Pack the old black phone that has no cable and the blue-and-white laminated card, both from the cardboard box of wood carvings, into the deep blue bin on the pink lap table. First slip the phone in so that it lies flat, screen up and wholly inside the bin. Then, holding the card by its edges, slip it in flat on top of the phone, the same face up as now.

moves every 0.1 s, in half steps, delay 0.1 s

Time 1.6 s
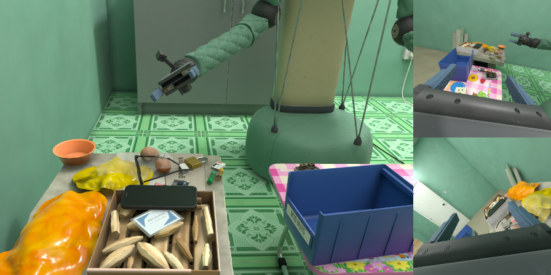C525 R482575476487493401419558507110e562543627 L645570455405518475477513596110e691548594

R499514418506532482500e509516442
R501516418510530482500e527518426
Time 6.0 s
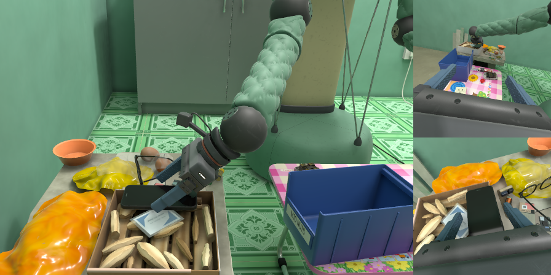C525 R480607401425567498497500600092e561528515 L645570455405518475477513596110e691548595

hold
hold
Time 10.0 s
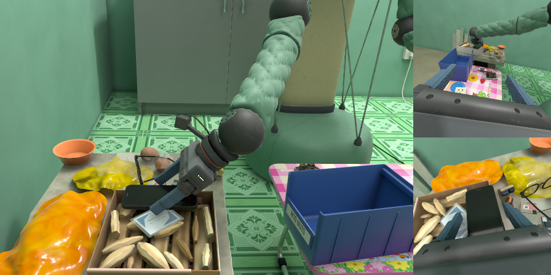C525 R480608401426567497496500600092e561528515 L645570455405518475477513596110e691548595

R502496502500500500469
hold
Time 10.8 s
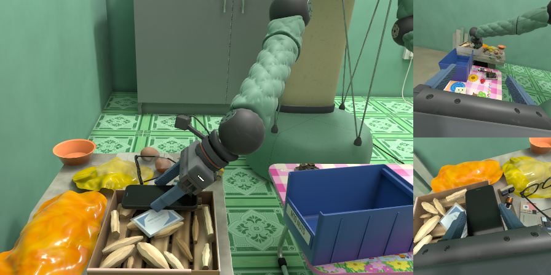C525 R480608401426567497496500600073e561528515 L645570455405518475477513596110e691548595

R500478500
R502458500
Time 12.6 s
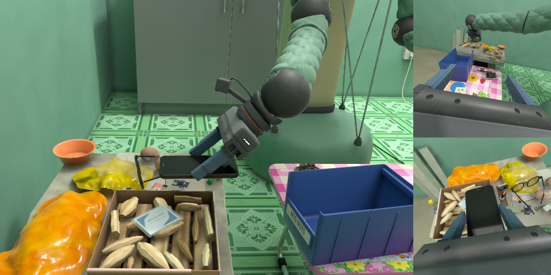C525 R501589400426567493491500600073e578531522 L645570455405518475477513596110e691548595

R604488499500492494500e524506522
R606490497502492492500e498512524
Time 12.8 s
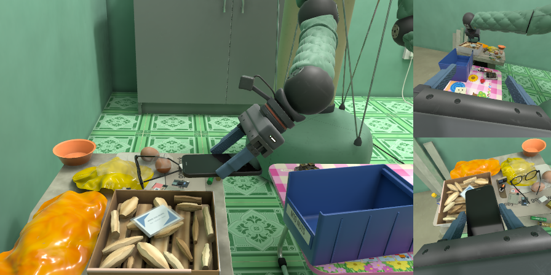C525 R513587400428568491488500599073e584532525 L645570455405518475477513596110e691548595

R604496499502494490500e490512518
R608502500502494488500e496506512
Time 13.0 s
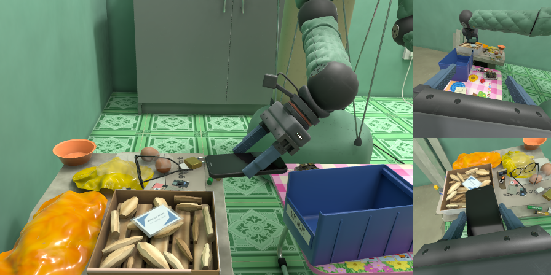C525 R524587400430571489485500599073e584533529 L645570455405518475477513596110e691548595

R606502499502494488500e496502506
R606502499502496488500e492502500
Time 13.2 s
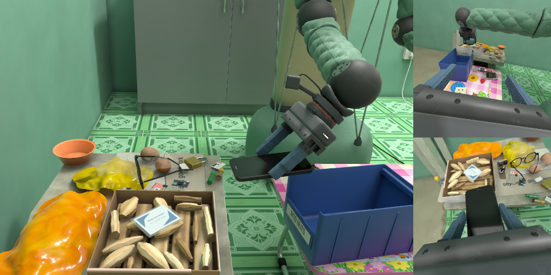C525 R536587400433574488483500598073e584534531 L645570455405518475477513596110e691548595

R604502499502496488500e494500496
R606502499502496486500e494498492
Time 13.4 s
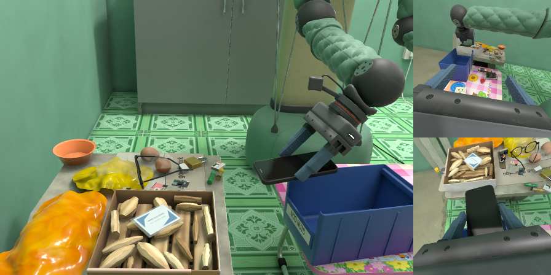C525 R548588400437576488481500598073e584535532 L645570455405518475477513596110e691548595

R600502499502496486500e502494488
R592502499502496488500e508492486
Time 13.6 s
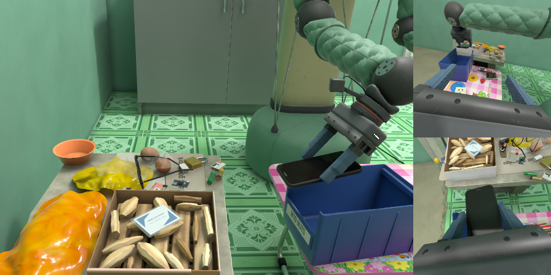C525 R559588400440579487479500598073e584535532 L645570455405518475477513596110e691548595

R570500499502496492500e502492486
R544498501500498494500e500494488
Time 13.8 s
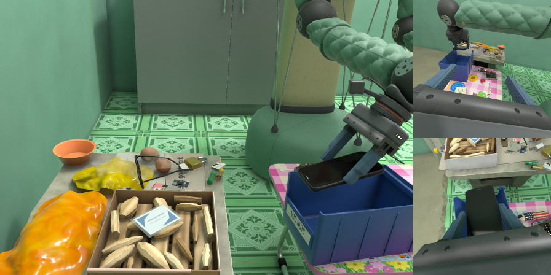C525 R569589400444582487478500598073e585534532 L645570455405518475477513596110e691548595

R520498500
hold
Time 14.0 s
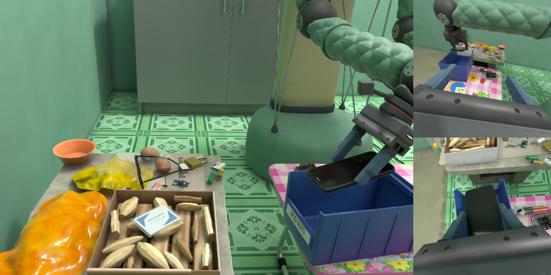C525 R573589400445583487477500597073e585534531 L645570455405518475477513596110e691548595

hold
hold
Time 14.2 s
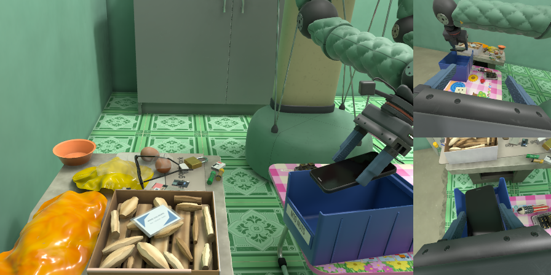C525 R573589400445583487477500597073e585534531 L645570455405518475477513596110e691548595

hold
hold
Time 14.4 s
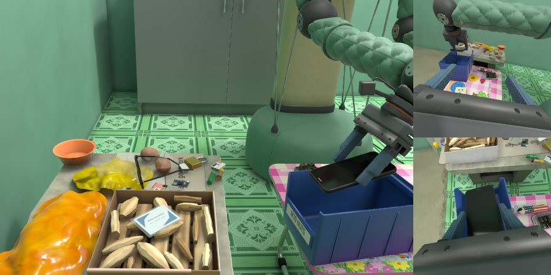C525 R573589400445583487477500597073e585534531 L645570455405518475477513596110e691548595

R496496500
hold
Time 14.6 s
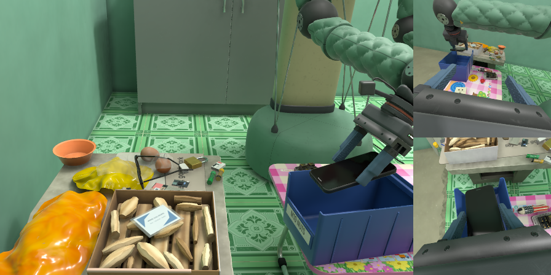C525 R573589400445583487477500597073e585534531 L645570455405518475477513596110e691548595

hold
hold
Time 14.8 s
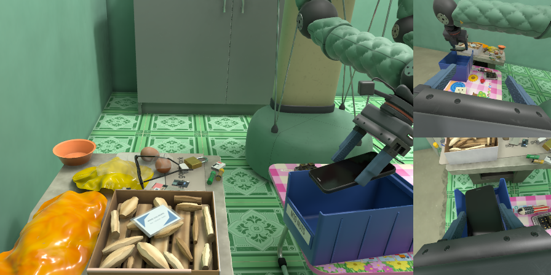C525 R573589399445583487477500597073e585534531 L645570455405518475477513596110e691548595

R500514500
R500534498500502500500
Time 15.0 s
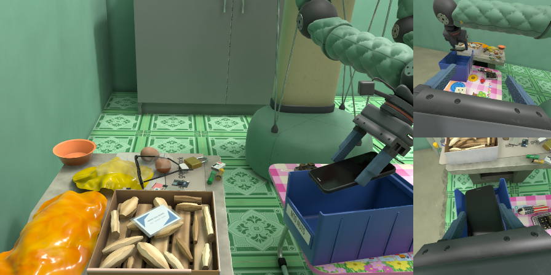C525 R573589399445583487477500597073e585534531 L645570455405518475477513596110e691548595

R500556498
R498570500e490490474
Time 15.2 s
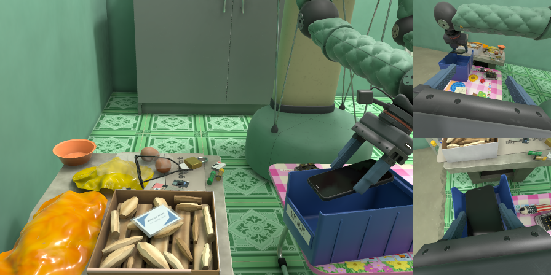C525 R573595399445583488478500598073e585533530 L645570455405518475477513596110e691548595

R498578502e486490472
R496578500500500498500e488486466
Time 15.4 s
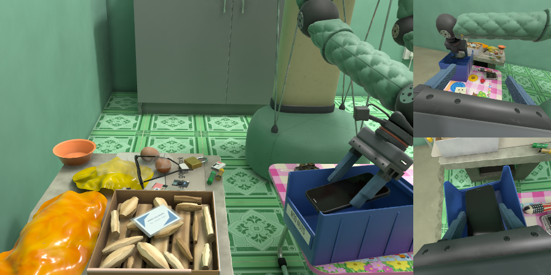C525 R573603399445582488479500598073e585533528 L645570455405518475477513596110e691548595

R498574500e493484464
R496566502e493482464
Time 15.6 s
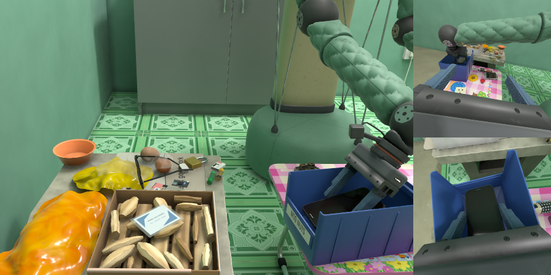C525 R572612399445583488479500598073e583532526 L645570455405518475477513596110e691548595

R498546502e494484468
R498530502e496486472
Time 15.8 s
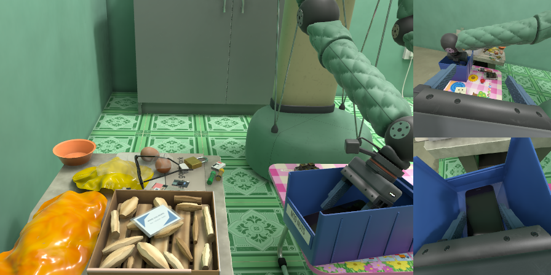C525 R572619399445583488478500598073e583530523 L645570455405518475477513596110e691548595

R500520502e498488476
R500516500500500500500e498488476
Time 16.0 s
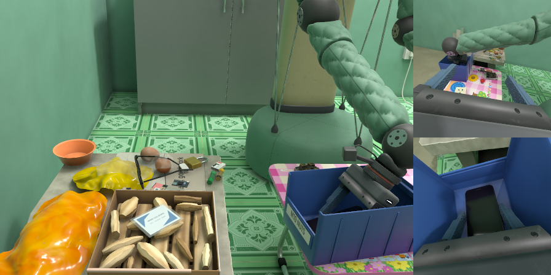C525 R572623399445583488478500598073e582529521 L645570455405518475477513596110e691548595

R500518502e498486474
R500518502
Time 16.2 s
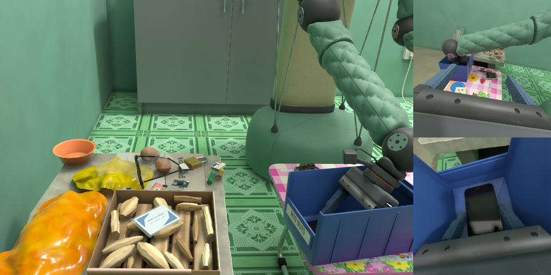C525 R572625399445582488478500598073e582529520 L645570455405518475477513596110e691548595

hold
R500502502
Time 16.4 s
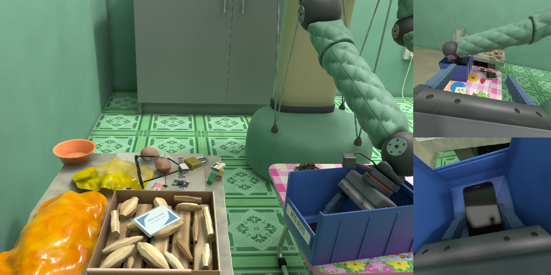C525 R572626399444582488479500598073e582528518 L645570455405518475477513596110e691548595

hold
hold
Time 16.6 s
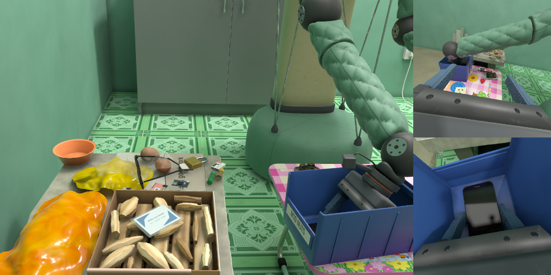C525 R572626399445582488479500598073e582528518 L645570455405518475477513596110e691548595

R500496502500500500500
hold
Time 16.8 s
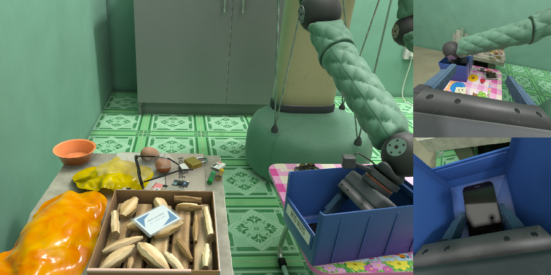C525 R572626399445582488479500598073e582528518 L645570455405518475477513596110e691548595

hold
hold
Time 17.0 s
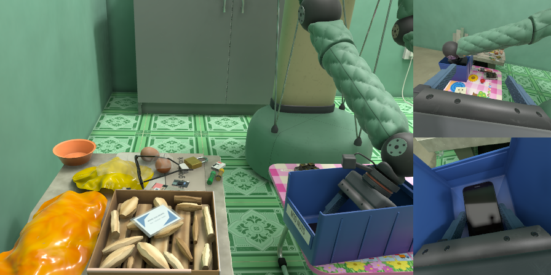C525 R572626399445582488479500598073e582528518 L645570455405518475477513596110e691548595

R498496502500500500511
hold
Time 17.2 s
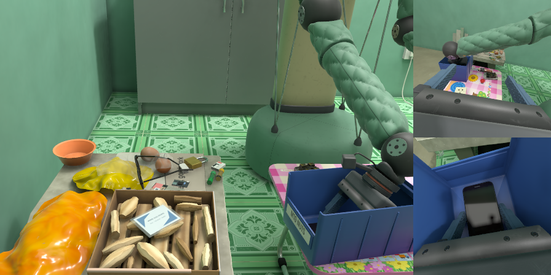C525 R572626399445582488479500598073e582528518 L645570455405518475477513596110e691548595

hold
R500496500
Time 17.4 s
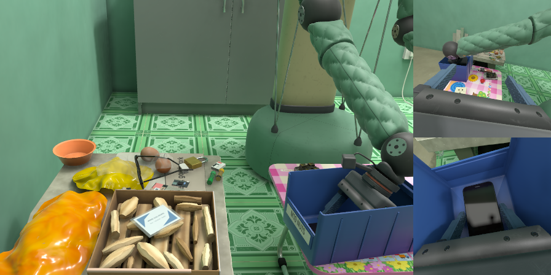C525 R572626399444582488479500598084e582528518 L645570455405518475477513596110e691548595

hold
hold
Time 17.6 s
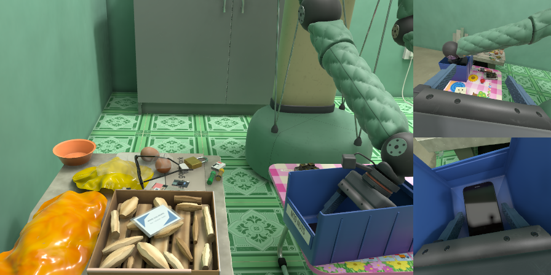C525 R572626399444582488479500598084e582528518 L645570455405518475477513596110e691548595

hold
R500480502500500498500
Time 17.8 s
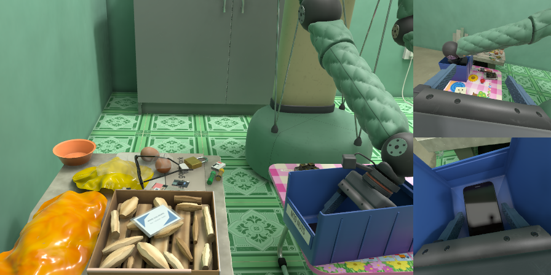C525 R572626399444582488479500598084e582528518 L645570455405518475477513596110e691548595

R500460502
R500434502
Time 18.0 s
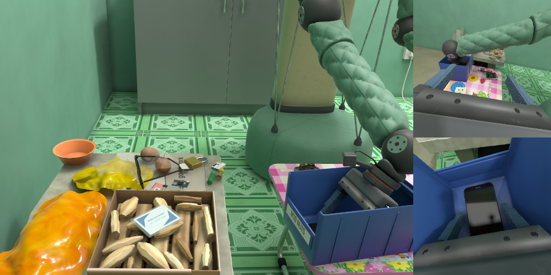C525 R572624399445583488479500598084e582528519 L645570455405518475477513596110e691548595

R498414500e504512524
R498398500e502512524
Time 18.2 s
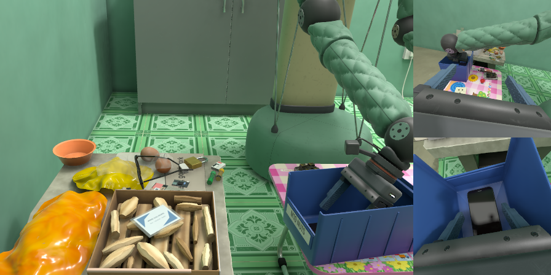C525 R572616399445583488478500598084e583530523 L645570455405518475477513596110e691548595

R494396502e504508518
R482398500500498502500e498508514
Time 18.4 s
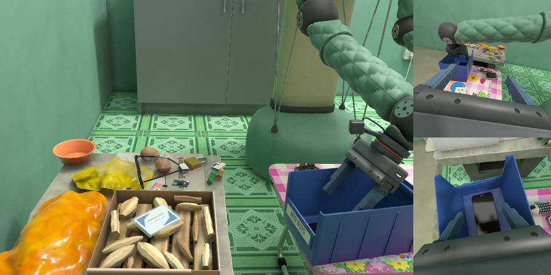C525 R572605399446583488478500598084e584532527 L645570455405518475477513596110e691548595

R464408496498494504500e484508510
R434438493498488506500e462512509
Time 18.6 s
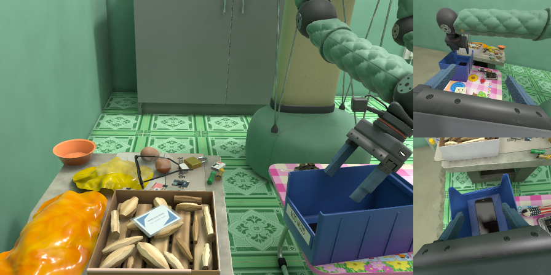C525 R570594398445583487477500597084e584533529 L645570455405518475477513596110e691548595

R406470493498484508500e440514511
R394494491496482508500e428514511
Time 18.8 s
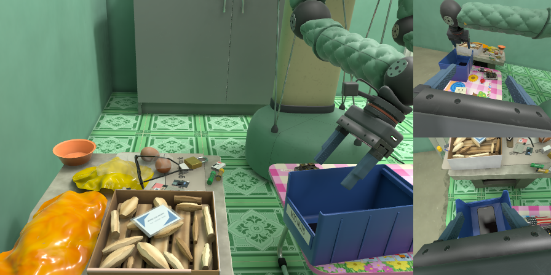C525 R562589398444581483472500596084e580535531 L645570455405518475477513596110e691548595

R392504489494480508500e426512511
R396510491496480508500e428508511
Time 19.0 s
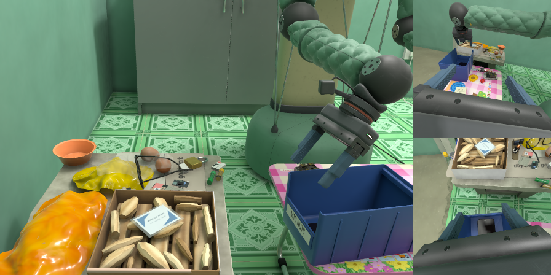C525 R550589396443579478465501594084e572537533 L645570455405518475477513596110e691548595

R392508491496482510496e424506511
R398506491494482508500e426504511
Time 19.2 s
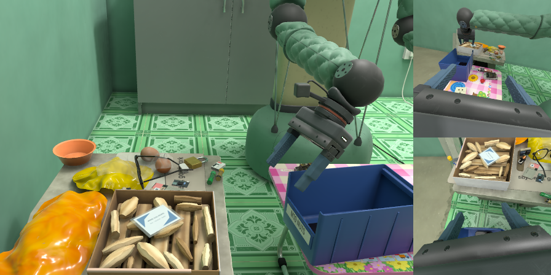C525 R539590395442577473458501591084e564538535 L645570455405518475477513596110e691548595

R396508491494480508500e424502513
R396508491496480508500e424498509
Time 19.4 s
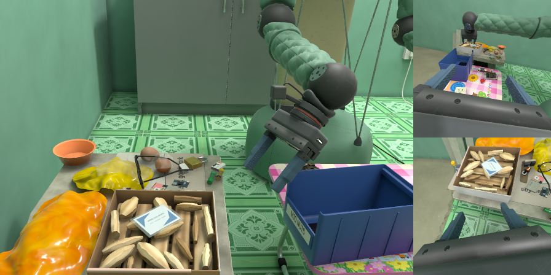C525 R528592394442575467452502588080e556539537 L645570455405518475477513596110e691548595

R396508491496480508500e424496507
R398508491494480508500e426494507
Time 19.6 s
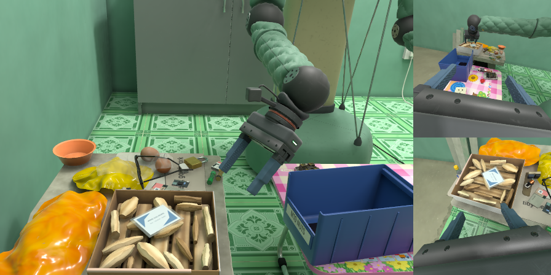C525 R516593393443572462446501584080e548539539 L645570455405518475477513596110e691548595

R398508491494480508500e426490507
R402508493496482508500e430486503
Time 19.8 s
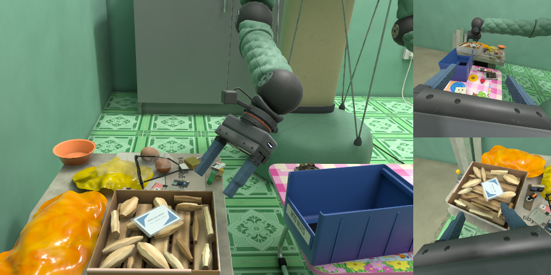C525 R505594391444570456439501580080e539539540 L645570455405518475477513596110e691548595

R414504493496484508500e440486499
R434502495496488506500e454488497
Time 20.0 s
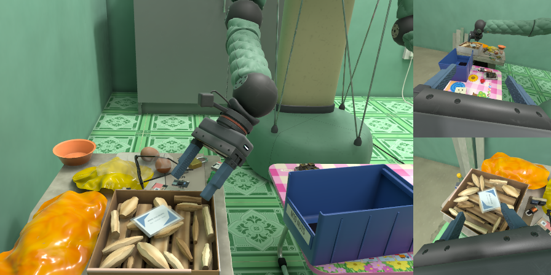C525 R494595390444568451434500575080e532537541 L645570455405518475477513596110e691548595

R460500497498492502500
R480498500
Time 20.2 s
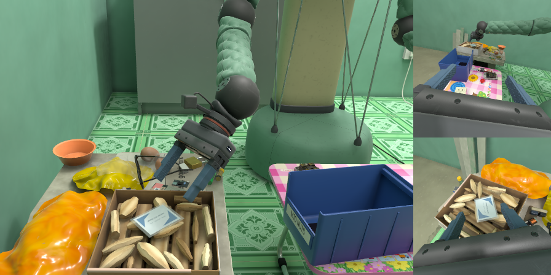C525 R488596390445566448431500573080e526536542 L645570455405518475477513596110e691548595

hold
hold
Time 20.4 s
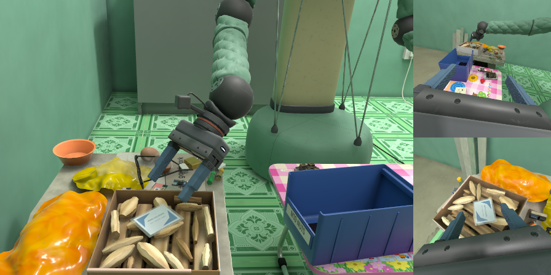C525 R486596390446566448430500572080e524536542 L645570455405518475477513596110e691548595

hold
hold
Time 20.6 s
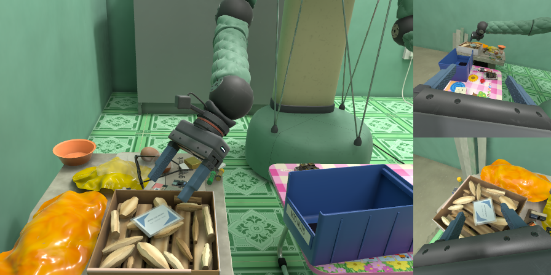C525 R486596390446566448431500572080e524536542 L645570455405518475477513596110e691548595

hold
R504494500
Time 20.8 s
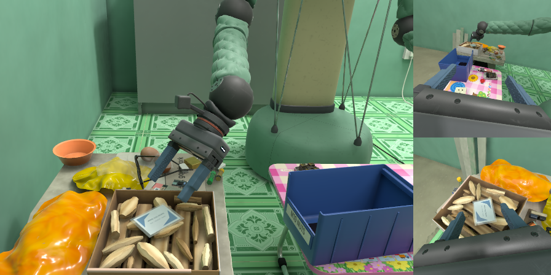C525 R486596390446566448431500572080e524536542 L645570455405518475477513596110e691548595

hold
hold
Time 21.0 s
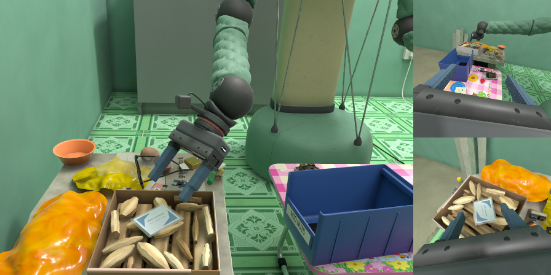C525 R487596390446566448431500572080e524536542 L645570455405518475477513596110e691548595

hold
R496508496
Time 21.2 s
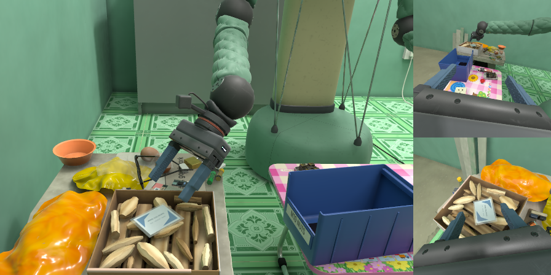C525 R487596390446566448431500572080e524536542 L645570455405518475477513596110e691548595

R488520490
R482530484
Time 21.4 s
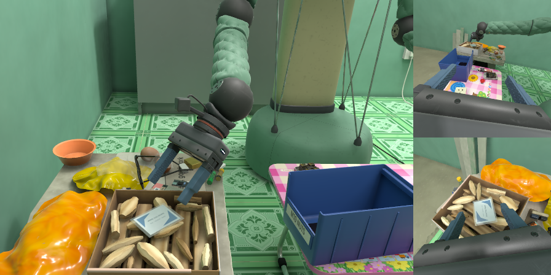C525 R486598389446566448431500572080e525536541 L645570455405518475477513596110e691548595

R480534482498502502500
R484532486
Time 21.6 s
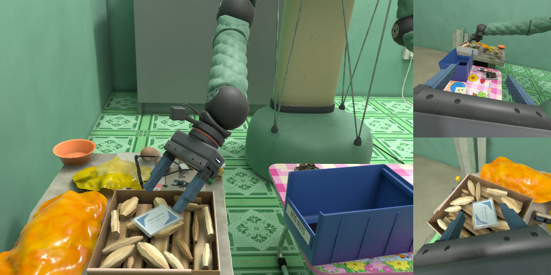C525 R484602387446566448431500572080e525534538 L645570455405518475477513596110e691548595

R490526490
R494520496
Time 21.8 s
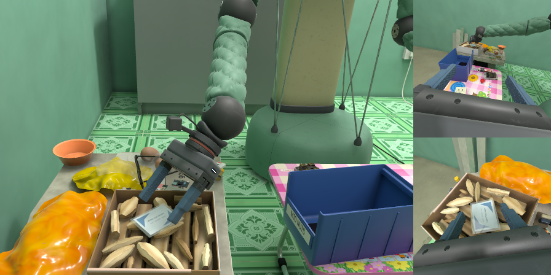C525 R482606385445565448431500573080e526533535 L645570455405518475477513596110e691548595

R498512496
R498504498
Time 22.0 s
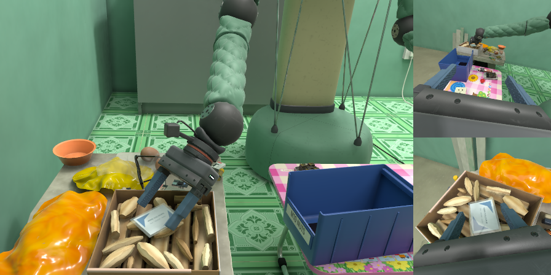C525 R481608385445565448431500573080e526532533 L645570455405518475477513596110e691548595

hold
hold
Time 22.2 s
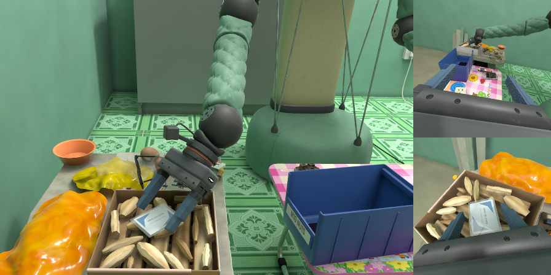C525 R481609384445565448431500573080e527532531 L645570455405518475477513596110e691548595

R502496502500500500497
hold
